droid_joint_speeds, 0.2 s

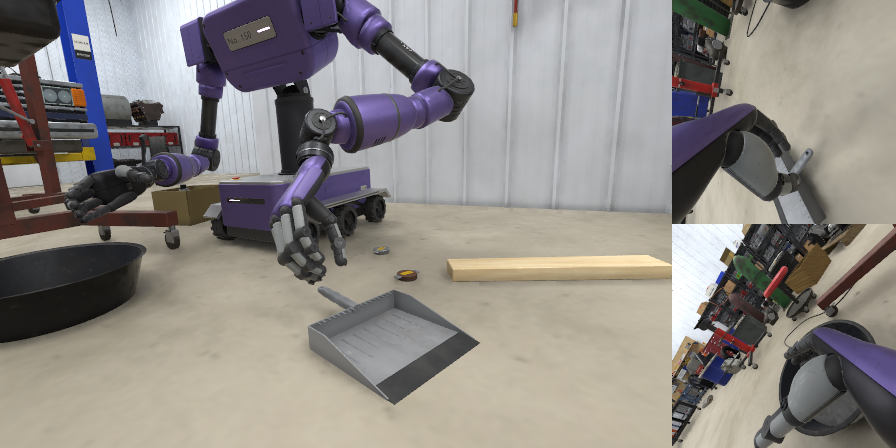R joints 23 21 -28 104 25 -11 86, 784 -61 301, 34 93 -11, 92 -36 -18, 168, tips 26 -19 216, 37 182 218, 7 183 219, -22 184 213, -49 181 180. L joints 18 50 -18 111 10 -63 11, 650 626 120, -5 50 -86, -95 25 21, 56, tips 26 -41 217, 37 -123 220, 7 -123 219, -21 -124 213, -48 -127 191. Torso joints 20. Camera 1253 1109 371, -79 -58 -20, -58 81 -6

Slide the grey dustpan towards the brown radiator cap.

[0.00, 0.00, 0.00, 0.00, 0.00, 0.00, 0.00, 0.00, 0.000, 0.000, 0.000, 0.000, 0.000, 0.000, 0.000, 0.000, 0.000, 0.000, 0.000, 0.000, 0.000, 0.000, 0.000, -0.01, -0.01, 0.00, -0.03, -0.02, 0.04, 0.00, 0.67, 0.000, 0.000, 0.000, 0.000, 0.000, 0.000, 0.000, 0.000, 0.000, 0.000, 0.000, 0.000, 0.000, 0.000, 0.000, 0.000]
